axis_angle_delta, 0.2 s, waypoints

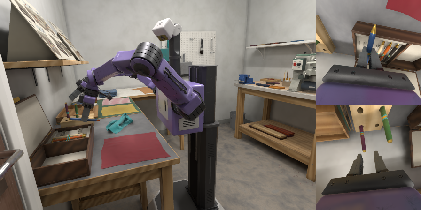R 646 -229 176, 77 21 -61, -26 97 2, 34. L 538 47 116, 38 -4 -93, -3 100 -6, 12. Base. Camera 368 906 376, -22 -94 -26, -97 24 -5

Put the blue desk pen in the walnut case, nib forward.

right position: 0.9 -0.9 -0.2; rotation: -0.13 -0.89 -0.43 2.8
left position: 5.0 2.1 -2.3; rotation: 0.27 0.95 0.14 10.7; gripper: 0.6
base: 0.0 0.0 0.0
